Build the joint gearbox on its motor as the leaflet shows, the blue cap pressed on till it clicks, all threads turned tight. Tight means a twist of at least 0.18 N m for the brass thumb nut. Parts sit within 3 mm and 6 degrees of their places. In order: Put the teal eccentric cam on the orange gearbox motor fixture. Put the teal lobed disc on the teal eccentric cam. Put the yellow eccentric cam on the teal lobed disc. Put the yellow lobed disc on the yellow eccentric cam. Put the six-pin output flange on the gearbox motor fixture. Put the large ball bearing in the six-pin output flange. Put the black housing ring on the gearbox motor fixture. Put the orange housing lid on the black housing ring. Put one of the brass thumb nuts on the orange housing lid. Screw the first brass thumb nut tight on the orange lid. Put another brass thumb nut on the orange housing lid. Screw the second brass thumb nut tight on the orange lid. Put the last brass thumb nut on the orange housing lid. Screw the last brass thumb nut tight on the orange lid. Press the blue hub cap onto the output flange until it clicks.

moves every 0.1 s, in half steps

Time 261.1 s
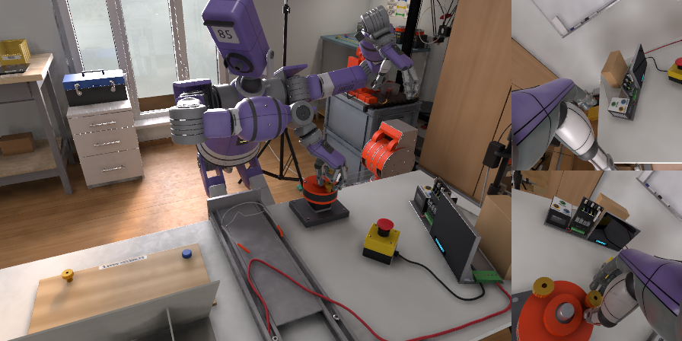C530 R546641471498600500592502462029t515524625i524569625m506568625r490541558e452590460 L602591527500600500431500573096t515512623i521394624m504394625r487393622e607595594

R502500499500400497500r500499506
R502498499502402499500t500501499r500500505
R503498500502404499500r500500504e528568496
R503500500502396499500m501501501
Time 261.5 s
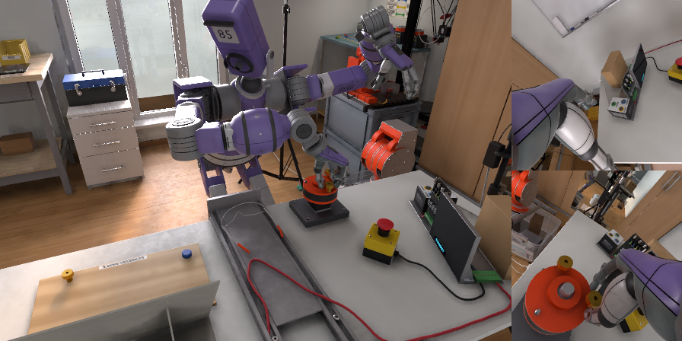C530 R547641471499600499595501530028t515525624i524569625m506568625r490540565e452601459 L602591527500600500431500572096t515512623i521394624m504394625r487393622e607595593

R502502499503388500500
R500498500502400499500t500505500i500494500m500496500
R501500502502430499500t500509500i500490500m500495500
R500500500498492501500i500495500m500495500
